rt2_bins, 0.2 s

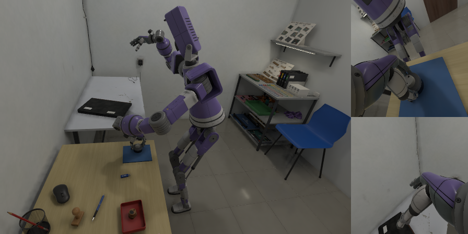R 391 -461 554, 74 8 -67, 31 -92 23, 96, tips 15 -12 123, 21 106 124, 4 106 125, -13 107 122. L 390 126 41, 0 0 -100, 92 38 0, 51, tips 16 -13 124, 23 -80 125, 6 -79 125, -10 -43 56. Base. Camera 432 1118 847, -23 -84 -50, -97 21 10

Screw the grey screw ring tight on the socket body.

0 128 128 128 128 128 128 0 128 128 128 128 128 128 128 128 128 128 128 128 128 128 128 128 129 83 160 128 128 128 128 128 128 128 128 128 128 128 128 128 128 128
